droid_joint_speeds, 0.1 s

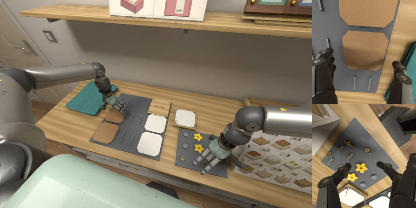R joints 103 38 -121 129 -66 -7 31, 388 -177 101, 1 -1 -100, -82 57 -1, 62, tips 0 -41 145, 23 102 130, 0 39 146, -23 103 129. L joints 91 65 -110 90 -70 1 29, 499 456 69, 0 -1 -100, -7 100 -1, 126, tips 0 81 142, 23 -79 143, 0 -79 143, -23 -79 143. Torso joints 766. Base. Head 19 49. Camera 129 26 690, 62 21 -75, 32 -95 0

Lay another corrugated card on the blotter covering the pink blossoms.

[0.00, 0.00, 0.00, 0.00, 0.00, 0.00, 0.00, 0.50, 0.000, 0.000, 0.000, 0.000, 0.000, 0.000, 0.000, 0.000, 0.000, 0.000, 0.000, 0.000, -0.20, -0.05, -0.02, -0.07, 0.22, -0.08, 0.01, 0.00, 0.000, 0.000, 0.000, 0.000, 0.000, 0.000, 0.000, 0.000, 0.000, 0.000, 0.000, 0.000, 0.001, 0.000, 0.000, 0.00, 0.00, 0.00]
